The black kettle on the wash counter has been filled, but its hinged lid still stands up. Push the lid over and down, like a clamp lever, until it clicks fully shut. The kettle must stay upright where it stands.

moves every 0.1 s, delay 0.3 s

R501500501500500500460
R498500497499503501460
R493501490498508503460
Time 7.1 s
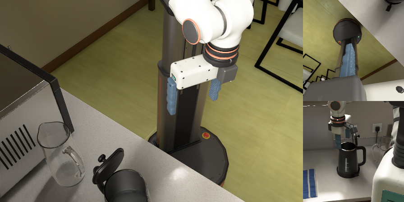C549 R537626362500600500408500460096e494548407

R486502483498512505460
R479503478498514505460
R471504477497516506460
R465505478497516506470
R462505482497516506500
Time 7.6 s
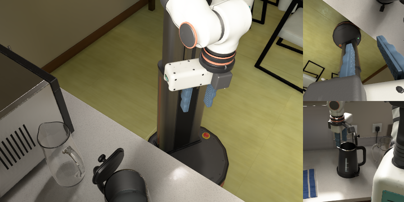C549 R532627356495600498404495473041e495549405

R460505486496516507500
R459505489496516507500
R459505492497516507500
R458506495497516507500
R457506498497516507500
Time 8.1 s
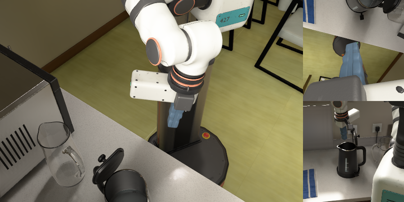C549 R512630345484599495401484504000e486557401

R457507500497517507500
R458509501497517507500
R461511502497515507500
R464512503498514506500
R470513503498512505500
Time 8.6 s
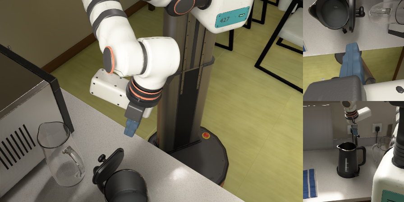C549 R488634343472596497410475535000e475568402

R478515503498509505500
R488514502499506504500
R496511500
R500507500
hold
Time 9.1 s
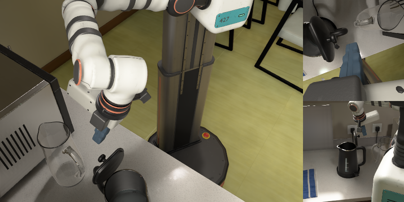C549 R471642343463593500423469555000e466583404

hold
hold
hold
hold
R502499501
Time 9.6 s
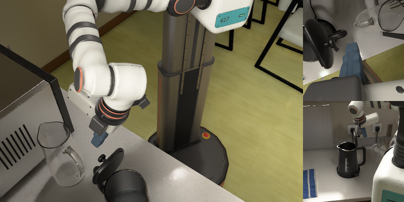C549 R471644343462593501424468556000e466584403

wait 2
R502499500
R506499497498500498500
R512500494497500497500
R517501491496499496500
R520501488494499496500
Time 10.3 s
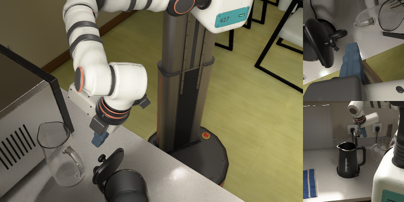C549 R471644343463593500423469556000e466584403

R523501484493499495500
R526502482492498493500
R527506481492498493500
R525510482492499493500
R522515484492498493500
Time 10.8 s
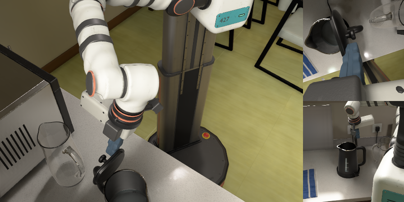C549 R481645336471595490420481558000e471577400

R518519487492498493500
R514519491493499494500
R510518495494499495500
R507515497496499497500
R504513497
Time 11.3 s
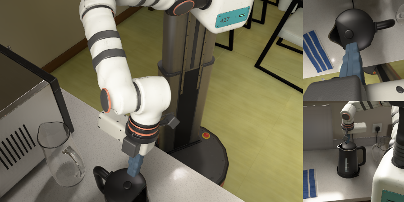C549 R493653327483596476418499557000e476574395

R502511497
R501510498
R500510499
R499512499
R499514498
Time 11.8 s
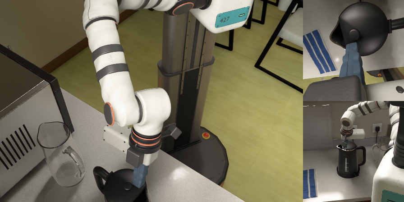C549 R495661325487595472417505556000e478576393

R499516497
hold
hold
R500507499
R501497501
